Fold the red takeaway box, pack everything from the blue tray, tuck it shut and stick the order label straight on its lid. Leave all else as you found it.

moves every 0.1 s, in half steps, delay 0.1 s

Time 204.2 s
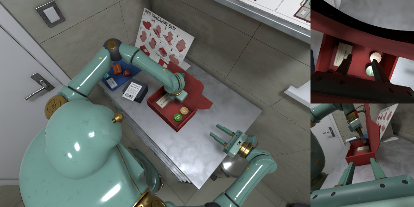C563 R556675303430521569570500571045e543679217 L514681352517596520576500435055e445611371

L391500581499480503500
L391498581501482502500
L390498582501480502500
L391500581499480503500
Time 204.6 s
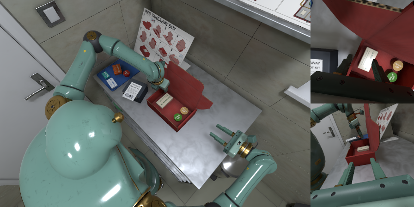C563 R556675303430521569570500571045e543679217 L492680369515596522584499446055e423610382

L393502580499478503500
L392502582501472502500
L391504583501466502500
L390508582501460502500
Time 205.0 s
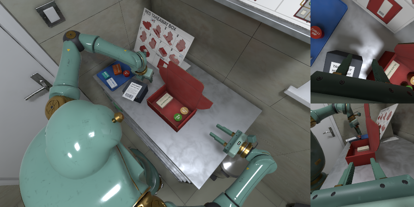C563 R556675303430521569570500571045e543679217 L473680383511597523591499459055e398611386

L390508582501458502500
L391508581501456502500
L392510582501454502500
L392510582501454502500
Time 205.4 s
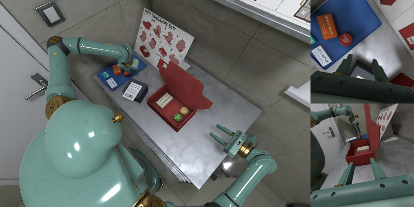C563 R556675303430521569570500571045e543679217 L448682402503597526600499491055e378616384

L390508582501456502500
L390508582501456502500
L391508581501454502500
L413508562501464502500
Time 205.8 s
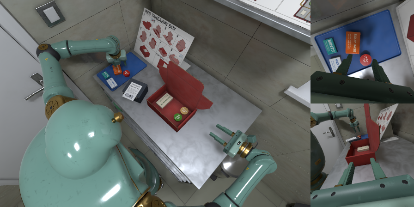C563 R556675303430521569570500571045e543679217 L426684418495597525598499522055e364622379

L454504532501482502500
hold
L498500501
L497500499500500500500
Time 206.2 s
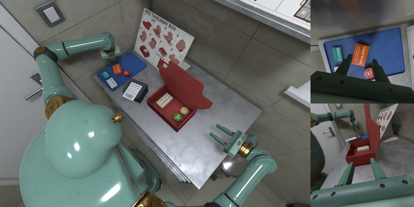C563 R556675303430521569570500571045e543679217 L417685424491597524594500534055e360624377

hold
hold
L499522498500500500520
L498546496
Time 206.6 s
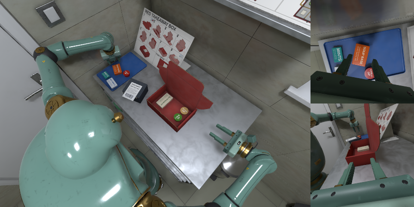C563 R556675303430521569570500571045e543679217 L417685424491597524594500534055e359624377

L496554497
L499548498500502500500
L499540498
L499536498
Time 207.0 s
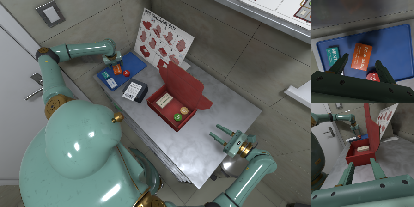C563 R556675303430521569570500571045e543679217 L417696424491597524594501533075e360625377

L499532498
L499530498
L499518498
hold
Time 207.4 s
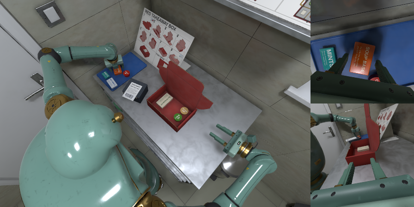C563 R556675303430521569570500571045e543679217 L417703424491597524594500533075e362627378

hold
L499498498500500500472
hold
hold
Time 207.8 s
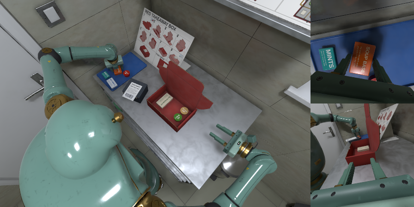C563 R556675303430521569570500571045e543679217 L417703424491597524594500533055e362627378

hold
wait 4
L500462500
L500426500
L504404498
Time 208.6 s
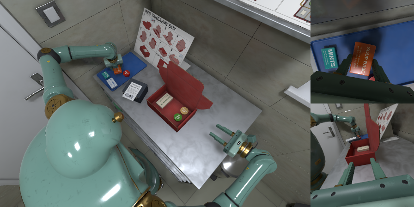C563 R556675303430521569570500571045e543679217 L417698424491597524594500533055e361627378

L509408491500504500500
L534426474500516500500
L561446453500528500500
L583470436501536502500e534476520
